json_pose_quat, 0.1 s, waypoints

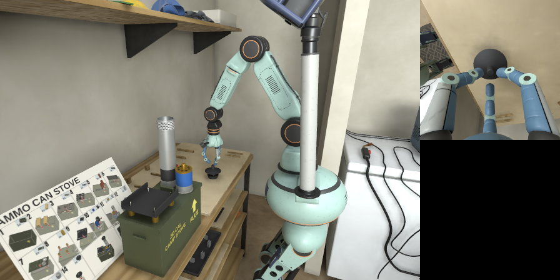R 375 -43 104, 1 -1 -100, 71 -70 1, 29, tips 0 -23 147, 20 11 147, -19 11 147. Base. Camera -66 1107 659, 35 -87 -34, -93 -37 0
{"arm": {"position": [0.375, -0.043, 0.104], "rotation": [0.006, 0.923, 0.385, 0.000], "gripper": 0.029, "thumb": [0.000, -0.023, 0.147], "index": [0.020, 0.011, 0.147], "middle": [-0.019, 0.011, 0.147]}, "base": [0.000, 0.000, 0.000]}

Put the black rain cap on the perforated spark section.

{"arm": {"position": [0.377, -0.042, 0.079], "rotation": [0.004, 0.923, 0.385, 0.002]}}
